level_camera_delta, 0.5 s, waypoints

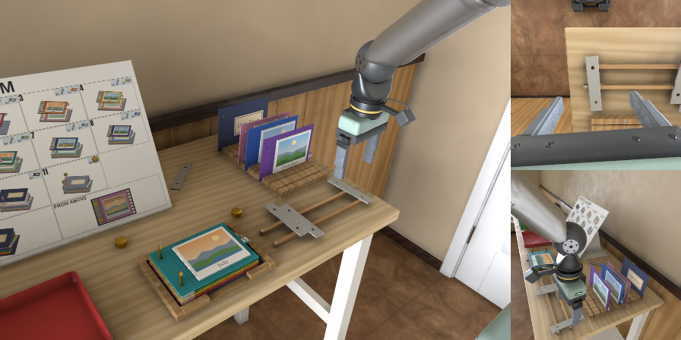R 236 454 758, 0 100 0, -73 0 -68, 94. Camera 536, 3 53 84, 100 -6 0

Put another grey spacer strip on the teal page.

R502516502500501500460
